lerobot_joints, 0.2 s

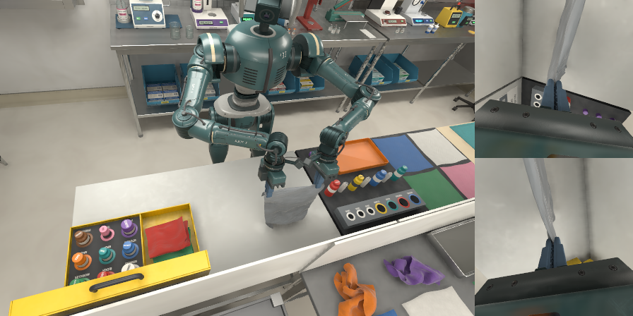R joints 78 25 -77 87 65 -90 -30, 554 -96 220, 26 -1 -96, 96 -1 26, 2. L joints 85 27 -88 87 72 -84 -30, 557 104 220, 26 2 -96, -96 1 -26, 3. Torso joints 489. Base. Camera 931 -417 961, -57 27 -77, 27 95 13
{"right_j1.pos": 77.7, "right_j2.pos": 25.2, "right_j3.pos": -76.9, "right_j4.pos": 87.2, "right_j5.pos": 65.1, "right_j6.pos": -89.7, "right_j7.pos": -30.2, "right_grip.pos": 2, "left_j1.pos": 85.4, "left_j2.pos": 26.6, "left_j3.pos": -87.6, "left_j4.pos": 86.9, "left_j5.pos": 72.0, "left_j6.pos": -83.5, "left_j7.pos": -29.8, "left_grip.pos": 3, "t1.pos": 489.2, "forward.pos": 0.0, "left.pos": 0.0, "turn_left.pos": 0.0}

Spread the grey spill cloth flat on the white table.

{"right_j1.pos": 74.5, "right_j2.pos": 27.6, "right_j3.pos": -78.2, "right_j4.pos": 93.6, "right_j5.pos": 62.7, "right_j6.pos": -88.9, "right_j7.pos": -26.0, "right_grip.pos": 2, "left_j1.pos": 82.9, "left_j2.pos": 28.9, "left_j3.pos": -89.4, "left_j4.pos": 93.2, "left_j5.pos": 69.3, "left_j6.pos": -82.1, "left_j7.pos": -25.1, "left_grip.pos": 0, "t1.pos": 491.6, "forward.pos": 0.0, "left.pos": -0.2, "turn_left.pos": 0.0}
